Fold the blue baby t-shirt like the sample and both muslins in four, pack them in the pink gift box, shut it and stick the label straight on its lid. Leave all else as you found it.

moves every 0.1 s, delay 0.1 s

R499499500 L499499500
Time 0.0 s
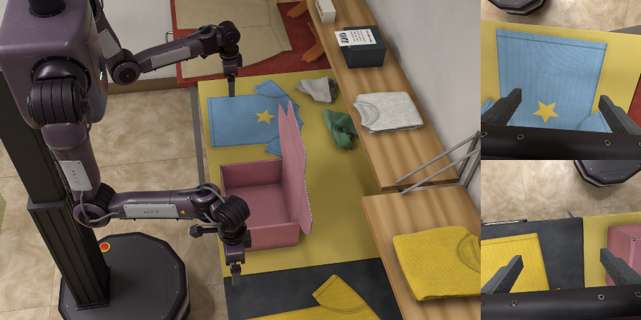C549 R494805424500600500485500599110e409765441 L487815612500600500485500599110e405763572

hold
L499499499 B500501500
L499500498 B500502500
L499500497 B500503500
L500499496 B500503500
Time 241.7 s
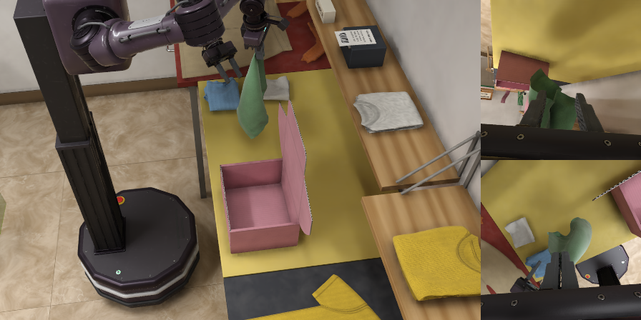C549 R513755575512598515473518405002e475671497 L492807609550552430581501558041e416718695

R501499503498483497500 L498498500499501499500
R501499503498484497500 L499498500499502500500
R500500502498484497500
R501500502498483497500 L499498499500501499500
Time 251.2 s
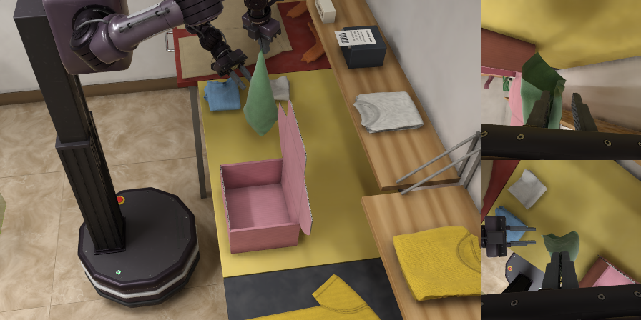C549 R517755582514598515575500434002e474664506 L504806600562541433574500568031e423726688

hold
hold
hold
hold
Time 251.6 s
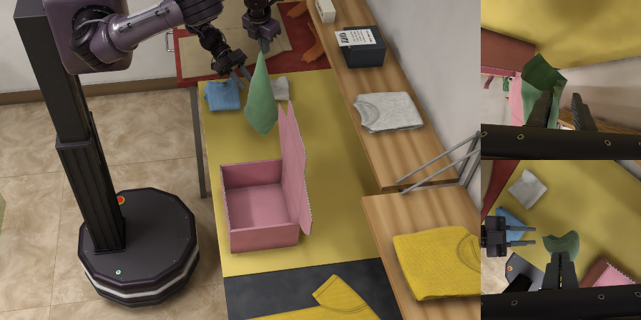C549 R517755582514598515575500434002e474664506 L504806600562541433574500568031e423726688

hold
hold
hold
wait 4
L504500493500499500500
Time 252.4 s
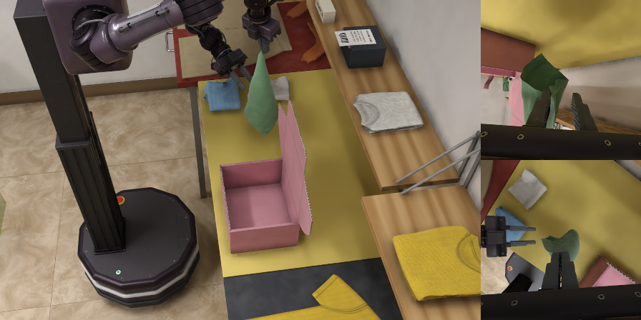C549 R517755582514598515575500434002e474664506 L504806600562541433574500568031e423726688

L510501487
L511501485
L509501487500500500500
L506501490
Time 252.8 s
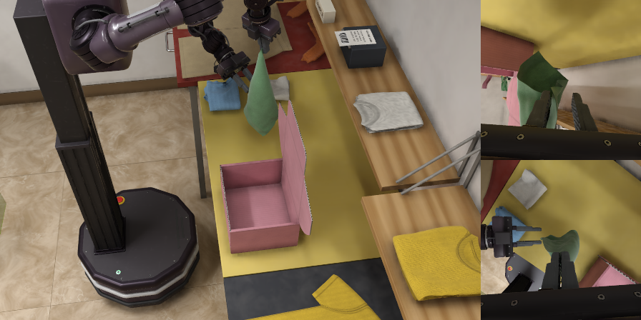C549 R517755582514598515575500434002e474664506 L508806596562541433573500568031e427728686

L503500494
L501499497
hold
hold
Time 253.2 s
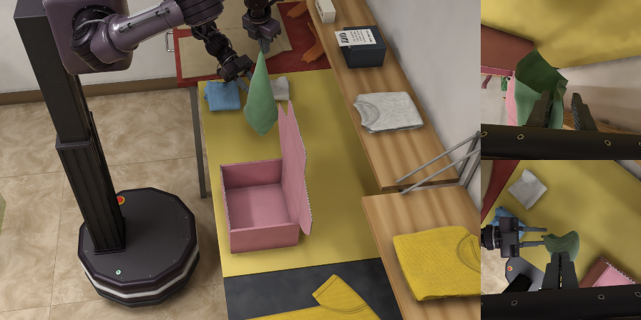C549 R517755582514598516575500434002e474664506 L510807593562541433573500568031e429730684

L499499499500500500491
hold
hold
hold
L498499499500500500489
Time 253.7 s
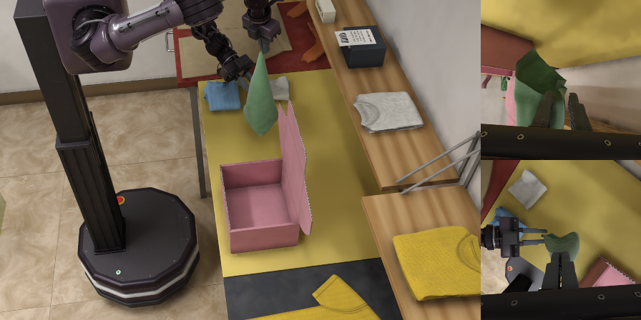C549 R517755582514598516575500434002e474664506 L510806593562541433573500568022e429730684

hold
L499500499
L499500499500500500490
hold
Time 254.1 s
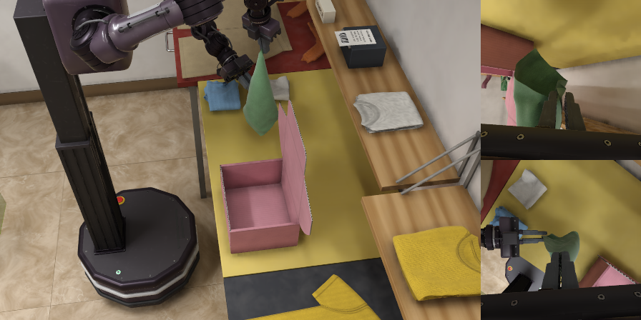C549 R517755582514598515575500434002e474664506 L510807593562541433573500568004e429730684

hold
hold
hold
hold
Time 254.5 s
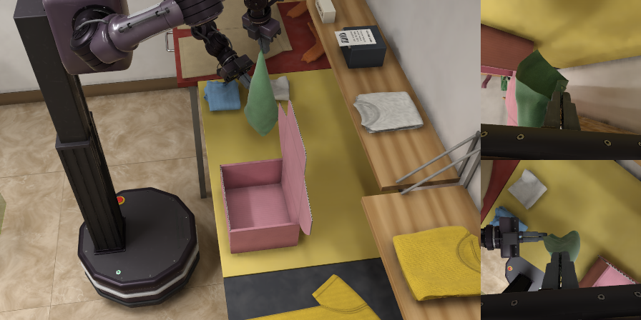C549 R517755582514598515575500434002e474664506 L510807593562541433573500568002e429730684

hold
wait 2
R498502496501497499500 L497498504503502502500
R496505493502493497500 L496497509505504504500
R495507491503491497500 L496496510506504504500
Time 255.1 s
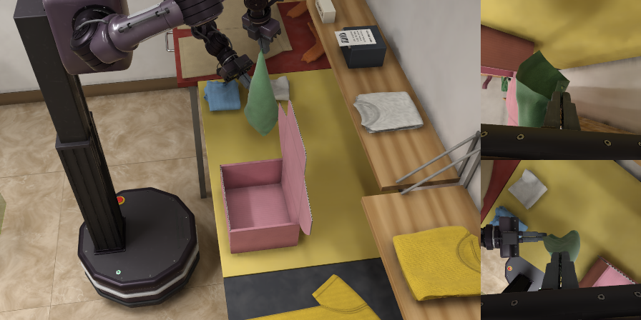C549 R517755582514598516576499436002e474665505 L510807594561543433574500567002e428729684

R495507491503491497500 L495496509507505505500
R496508491503492497500 L494495509507505505500
R496508491503492497500 L495495509506505505500
R496508491503492497500 L495495508506505505500e506484502
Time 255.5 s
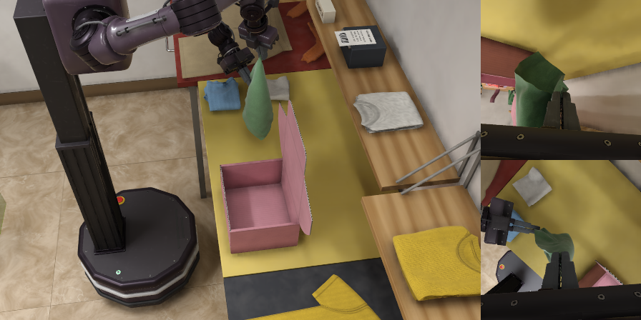C549 R515759578517596522584498446002e474666498 L508805598553553434578499562002e428722687

R496509490503491497500 L496494508507505505500
R496510489502491496500 L496494508509504503500
R496510488502492495500 L495493508510504500500
R496510487503492495500e496505485 L495492508511504499500
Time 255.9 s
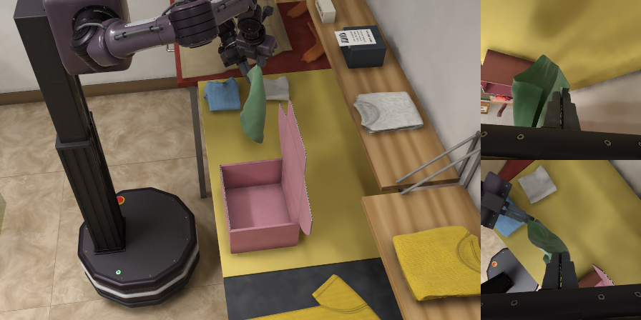C549 R514763574518594528590496457002e472669491 L506803602545563437582498557002e429715689

R496511486503492496500e496507483 L496491508511504499500
R496512486503492496500e497513480 L496490507511504499500
R496513487503492496500e498519479 L496490506511504499500
R497513488503492495500e497519481 L496490505511504499500
